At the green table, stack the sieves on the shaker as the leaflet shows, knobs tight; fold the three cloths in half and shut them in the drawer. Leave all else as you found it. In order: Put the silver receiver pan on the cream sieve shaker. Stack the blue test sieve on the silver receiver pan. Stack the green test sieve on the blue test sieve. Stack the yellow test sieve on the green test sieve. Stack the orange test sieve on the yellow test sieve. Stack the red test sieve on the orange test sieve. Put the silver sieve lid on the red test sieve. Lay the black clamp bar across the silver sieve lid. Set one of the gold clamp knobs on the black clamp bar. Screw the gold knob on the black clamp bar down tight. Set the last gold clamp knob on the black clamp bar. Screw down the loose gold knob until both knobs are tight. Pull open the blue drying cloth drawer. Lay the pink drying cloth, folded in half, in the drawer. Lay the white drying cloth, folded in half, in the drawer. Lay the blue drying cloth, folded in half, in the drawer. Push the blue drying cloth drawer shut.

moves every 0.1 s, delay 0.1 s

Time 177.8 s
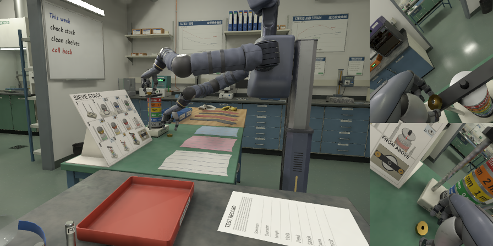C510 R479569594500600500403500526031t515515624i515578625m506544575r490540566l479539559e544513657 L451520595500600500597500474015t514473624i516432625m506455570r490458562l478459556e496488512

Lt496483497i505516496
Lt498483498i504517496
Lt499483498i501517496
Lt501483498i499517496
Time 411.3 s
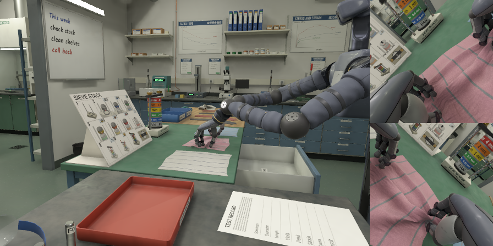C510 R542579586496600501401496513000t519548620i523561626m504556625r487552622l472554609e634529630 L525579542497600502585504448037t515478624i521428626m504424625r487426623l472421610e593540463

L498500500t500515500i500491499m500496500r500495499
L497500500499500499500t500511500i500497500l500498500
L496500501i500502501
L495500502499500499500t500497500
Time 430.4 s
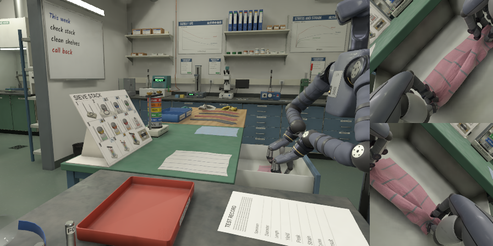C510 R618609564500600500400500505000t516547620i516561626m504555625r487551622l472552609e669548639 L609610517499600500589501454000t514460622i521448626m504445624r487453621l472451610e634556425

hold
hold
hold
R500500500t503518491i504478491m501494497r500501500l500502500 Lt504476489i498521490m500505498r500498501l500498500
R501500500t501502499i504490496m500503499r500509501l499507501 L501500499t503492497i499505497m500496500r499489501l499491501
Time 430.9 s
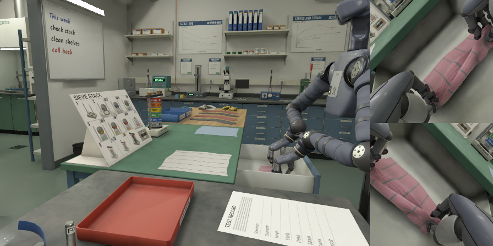C510 R619610564500600500400500505000t516547620i516561626m504555625r487551622l472552609e669548639 L609610517499600500589501454000t514460622i521448626m504445624r487453621l472451610e634556424

R502499499t498482504i503506499m500513501r500517501l500514501 L502499499500500499500t501511501i500487499m500487501r498476502l499480501
R503499499t496475504i500511499m500513501r500520501l500517500 L503499500t501519503i500481499m500486501r500482500l500481500
R504499499t497473504i500514500m500514501r500513499 L503499500t501522503i500480499m500487501r502491499l501485499
R504499499t499487501i500508500m500507500l501508499e498499501 L503499500t500511502i500490500m500494501r502494498l501492499
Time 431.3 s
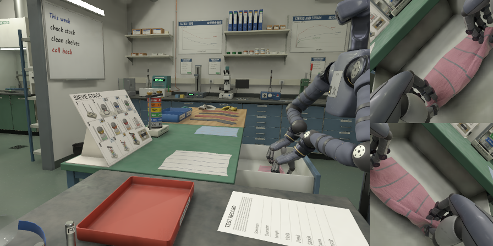C510 R620610564500600500400500506016t516534623i521565625m504565625r487566623l472565610e670548639 L610610517500600500589500454017t515468623i521438625m504434625r486433623l471434611e634556424

R504498498t500496500i500502500r500502499l501505500 L503498499t500503500
R503498498500501499500 L504499499r500496500
R503499499t500501500 L504499499
R503499499 L503499500
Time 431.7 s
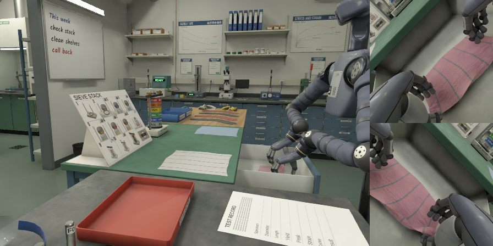C510 R622609563500600500400500506036t515521624i521572625m504572625r487572621l473574609e669548639 L611609517500600500589500454036t515479624i521428625m504428626r488428621l472426610e635556424

L502499500
R502500500
hold
hold
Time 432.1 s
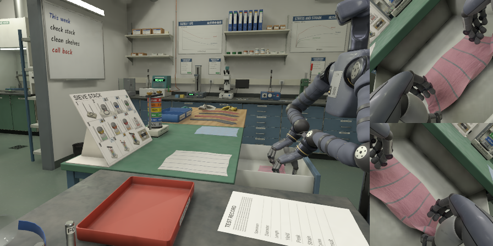C510 R623609563501600500400501506035t515522624i521572625m504572625r487573622l473575610e670549639 L612609517500600500589500454036t515478624i521428625m504428626r488427622l472426610e635556424

hold
R501498499t500493500i500507500m500507500r500507500l500507500 L501498499t500507500i500493500m500493500r500493500l501492500
R503495499 L502495499
R505491498499499501500m500506500r500506500 L503490499t500506500
R507488498t500497500 L503486499
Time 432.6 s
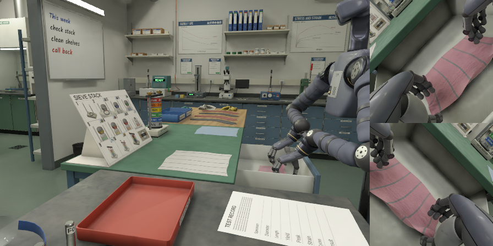C510 R623608563501600500400501506045t515517625i521577626m504577625r487578622l472580610e670549639 L613608516500600500589500454046t515483624i521423625m504422626r488422622l473420610e636556423

R507483499 L503482500
R505480499 L501479500499499500500
R501478500 L499478500e491498503
R498477501 L498478501
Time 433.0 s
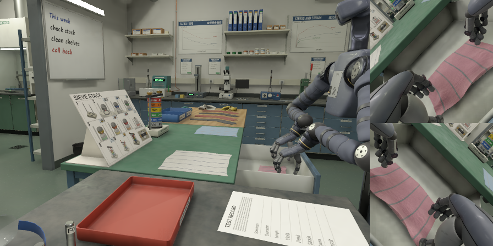C510 R626601562500600499400500505050t515514625i521579625m504579625r487580622l473581610e671548640 L614600516500600500589500454050t515485624i521421625m504421626r488421622l473418610e635556423

R496478501e490494502 L495478501
R494479501e488494501 L493479502
R491480502e489493501 L490480503
R488481503 L488481504
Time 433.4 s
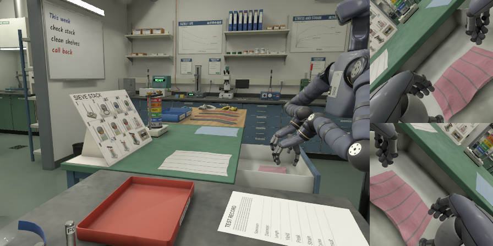C510 R624591562500600499400500506050t515514625i521579625m504579625r487580622l473581610e667545641 L612590517500600500589500455050t515485624i521421625m504421626r488421622l473418610e630555425

R487481504 L487482504
R487481504 L487482503
R487481504 L487481503
R487481503 L487481504
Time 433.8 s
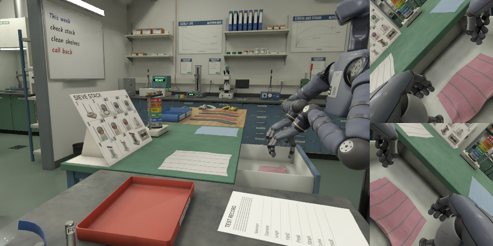C510 R619582564500600499400500506050t515514625i521579625m504579625r487580622l473581610e663542642 L606582518500600499589500455050t515485624i521421625m504421626r488421622l473418610e625554428

R487481503 L487482504
R487481503 L487482503
R489483503 L489484503
R491487502e491490501 L491487502
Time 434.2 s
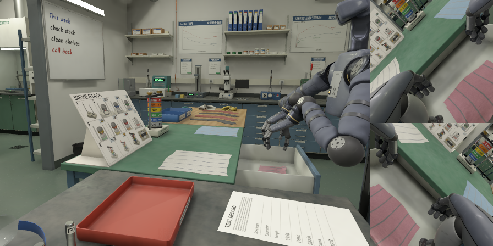C510 R613574566500600499400500505050t515514625i521579625m504579625r487580622l473581610e658538642 L600574520500600499589500455050t515485624i521421625m504421626r488421622l473418610e619553433

R493491502 L494491501
R496494501 L496495501
hold
hold
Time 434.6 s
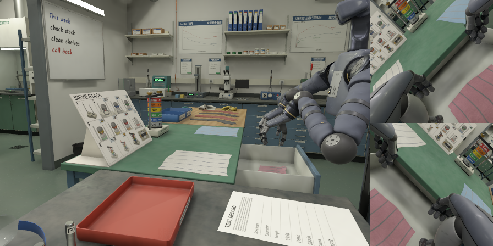C510 R610569566500600499400500506050t515514625i521579625m504579625r487580622l473581610e655535643 L597569520500600499589500455050t515485624i521421625m504421626r488421622l473418610e616552435

R500500500
hold
B500500501
B500500511
B500500528
B500500545
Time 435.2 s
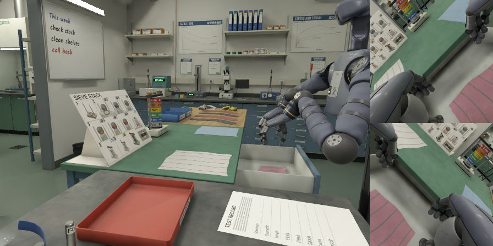C510 R609569565500600499400500503050t515514625i521579625m504579625r487580622l473581610e654535642 L597569519500600499590500457050t515485624i521421625m504421626r488421622l473418610e617552434

R499500498 L500500498 B500500553
B500500553
B500500543
B500500526
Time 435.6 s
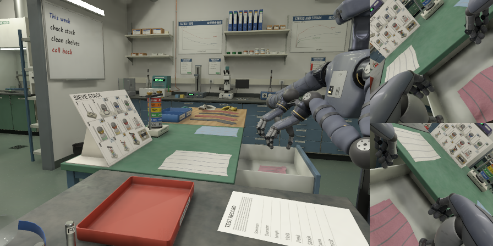C510 R603569550500600499401500488050t515514625i521579625m504579625r487580622l473581610e636535635 L599569503500600500596500471050t515485624i521421625m504421626r488421622l473418610e631552423

hold
R500500502 L500499502
hold
hold
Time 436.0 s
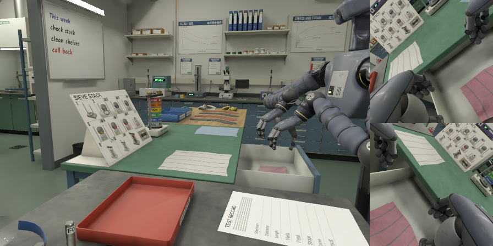C510 R602569548500600499401500485050t515514625i521579625m504579625r487580622l473581610e631535632 L600569501500600500597500474050t515485624i521421625m504421626r488421622l473418610e636552421

hold
R498500499t500498500i500502500m500502500r500502500l500502500 L498500499t500502500i500498500m500498500r500498500l500498500
R495499498500501500500t500490500i500511500m500510500r500510500l500510499 L495499498500501500500t500511500i500490500m500490500r500489500l500491499
R491499496t500485500i500515500m500515500r500515500l500513497 L490499497t500515500i500485500m500485500r500485500l500487497
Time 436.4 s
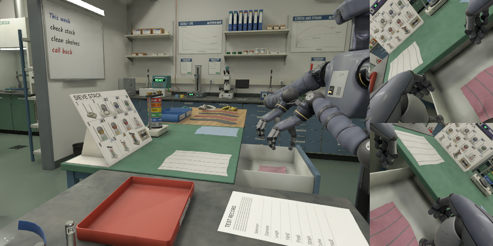C510 R602569548500600499401500485052t515513625i521580625m504581625r487581622l472583610e631535633 L599569501500600499596500474052t515487624i521420625m504419626r488419622l473417610e635552421

R487499494500502500500m500512500 L485499495500502500500
R483498492500503500500l500504498 L480499493500503500500
R478498490500503500500 L475498491500503500500
R474497488500504500500 L471497490500503500500
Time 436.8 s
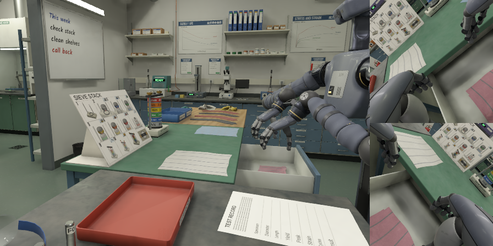C510 R595568545500600499401500489080t515499625i521594626m504594625r487595622l473592608e628535629 L591569498500600499595499470080t515500624i521406625m504406626r488405622l473405607e634550418

R471497487500504500500 L468497490501503500500
R470498487500504500500 L467498489501504501500
R470497487500505501500e484496481 L466498488500504501500
R471497487500505501500e484495481 L467497489500504500500
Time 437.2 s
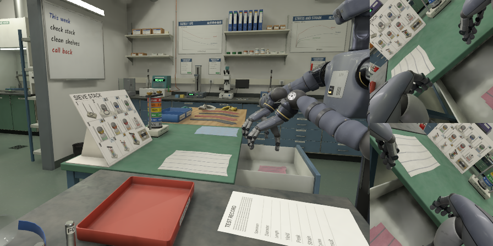C510 R582567540501600499400501495080t515499624i521594625m504594625r487595622l473592608e621536621 L577568494500600500594500465080t515501624i521406625m504405626r488405622l473405607e632545415

R471497487500504500500e485495480 L467497489500504500500
R471498487500504500500 L467497489500504501500
R470497487500504501500 L466497489501504501500
R470498488500504501500 L467498489501504500500
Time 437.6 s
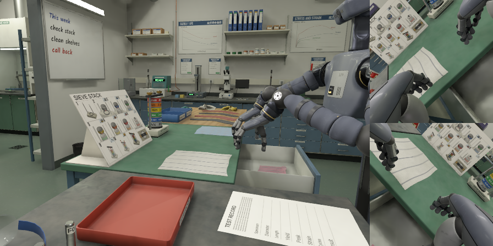C510 R569566534501600500400501502080t515499624i521594625m504594625r487595622l473592608e614534612 L562566489500600500591500459080t515501624i521406625m504405626r488405622l473405607e628541414

R470499488500503500500 L467498489500503500500
R471501488500502500500 L467499489500502501500
R471502488 L467501489500502501500
R470503488500500501500 L468502488
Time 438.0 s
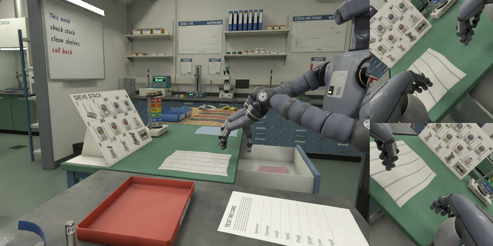C510 R555566528501600500400501506080t515499624i521594625m504594625r487595622l473592608e609532603 L547566484500600500589500455080t515501624i521406625m504405626r488405622l473405607e623538416

R470503488e491492482 L468503488
R470504489 L468504488
R470504489500499501500 L467504487500499500500
R470504489 L468504487
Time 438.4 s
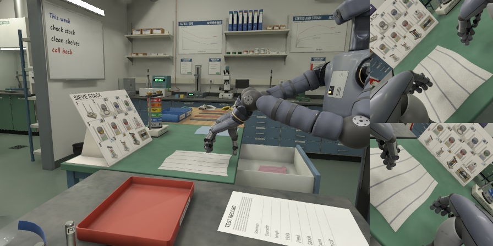C510 R542568523501600500400501506080t515499624i521594625m504594625r487595622l473592608e605529594 L532568478500600500589500454080t515501624i521406625m504405626r488405622l473405607e618536421

R470503489 L468504488
R471503489 L468504488
R471503489 L468503488500499501500
R473503489 L471503489
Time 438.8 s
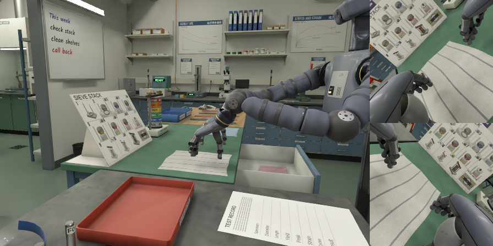C510 R528570518500600500400500505080t515499624i521594625m504594625r487595622l473592608e603526583 L518570473501600500589499455080t515501624i521406625m504405626r488405622l473405607e611533427

R476503490e496484476 L474503490
R481502493e495482481 L479502492
R485501495e497485484 L484501494
R491501496e499490488 L490501496
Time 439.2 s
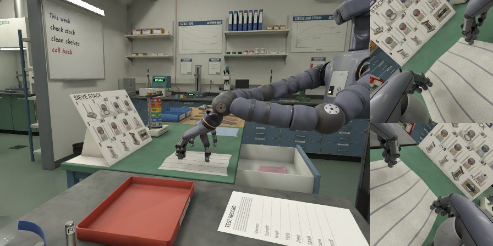C510 R518571515500600500400500505080t515499624i521594625m504594625r487595622l473592608e600520572 L507571469500600501589500455080t515501624i521406625m504405626r488405622l473405607e604529435

R494500498e500493493 L494500497
L497500499
hold
hold
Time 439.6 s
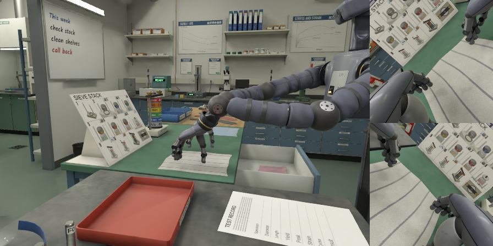C510 R516571514500600500400500505080t515499624i521594625m504594625r487595622l473592608e600516568 L504571468500600500589500455080t515501624i521406625m504405626r488405622l473405607e602527438

R500500500
hold
R500500499500499500500
R500501500 L500502500
R500504500e500497501 L500504500
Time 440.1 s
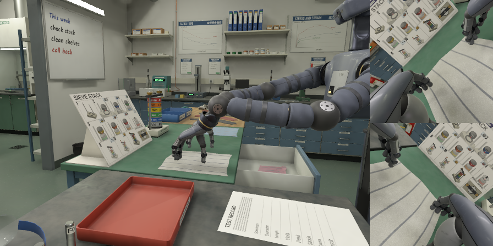C510 R516571514500600500400500504080t515499624i521594625m504594625r487595622l473592608e600516568 L504571468500600500590500455080t515501624i521406625m504405626r488405622l473405607e602527437

R500507500e500497500 L501507500
R500509500e501501498 L501510500
R501512499e502504497 L500512500
R500512500 L500512500
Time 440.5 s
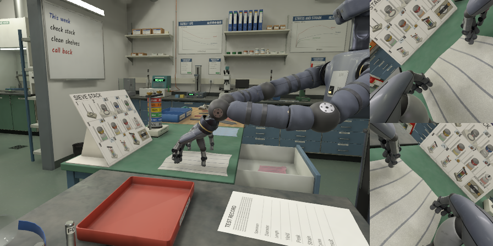C510 R516575513500600500400500504080t515499624i521594625m504594625r487595622l473592608e600516567 L504575468500600500590500455080t515501624i521406625m504405626r488405622l473405607e602529438

R500508500 L500509501
R500504500500500501500 L500505501
R501502500
hold
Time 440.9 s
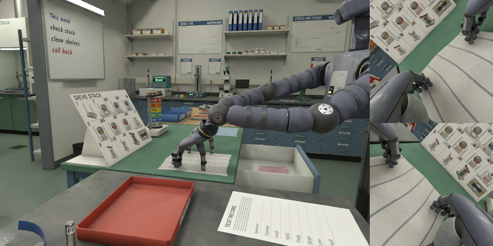C510 R516578513499600500400499504080t515499624i521594625m504594625r487595622l473592608e601518566 L504578468500600500589500455080t515501624i521406625m504405626r488405622l473405607e603530439

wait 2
R500501500 L500501500
R500502500
R500503500 L501502500
R500504500
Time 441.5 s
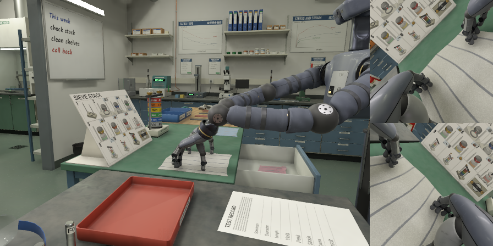C510 R516579513499600500400499504080t515499624i521594625m504594625r487595622l473592608e601518566 L504579468500600500590500455080t515501624i521406625m504405626r488405622l473405607e603530439

R500505500 L500503500499499500500
R500506500t501501500 Lm500501500
L499504500m500502500
R500505500
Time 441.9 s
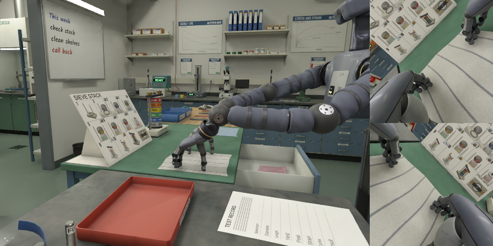C510 R516579513499600500400499504080t515499624i521594625m504594625r487595622l473592608e601518565 L505579468499600500590501456081t515501624i521406625m504405625r488405622l473405607e603530439

L500505499
Rt501501500 Lt501499500
hold
R500506500
Lm500502500
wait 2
Rt501502501m501500501 L500506500t501498501
Lm500503501
hold
R499506500 L499506499
Rt501501500 Lt502498500
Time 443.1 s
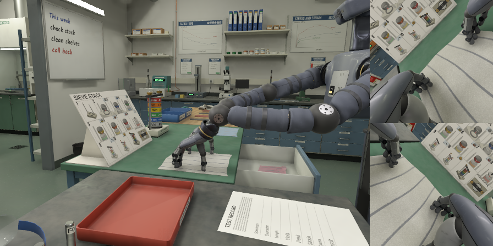C510 R516579513499600500400499504080t515499625i521594625m504595626r487595622l473592608e601518565 L504579468499600500590501456081t514501625i521406625m504405625r488405622l473405607e603530439

Rm500499500 L500506499
Rt500507500i500492500m500492500r500491500l499494501 Lt501492500i500509500m500509500r500508500l500512503
Rt500512500i500488500m500488500r500488500l499494501 Lt501488500i500512500m500512500r500512500
Ri500489500r500488500l500496500 Lt500487500i500512500m500503500r500512500l500510502
Rt501507501i500499500m500498500r500498500l500502499 Lt500493500i500502500m500502500r500503500l500499500
